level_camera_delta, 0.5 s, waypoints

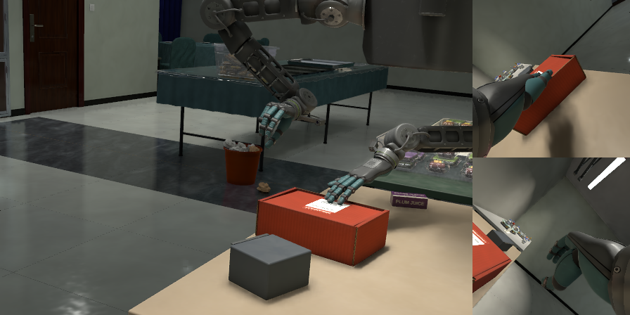R 100 307 1561, -45 71 -54, -25 -68 -69, 40, tips 15 19 124, 24 74 125, 7 74 125, -10 40 66. L 325 455 1470, -16 98 -12, 78 20 60, 25, tips 55 -104 74, 28 -138 102, 6 -151 105, -17 -140 102. Base. Camera 1312, 1 23 97, 100 -6 0

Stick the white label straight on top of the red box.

R501499500500501500501t500499500i500500500m500500500r500500500 L500470495504500495495i499496496m499512511r499496496 B500500500
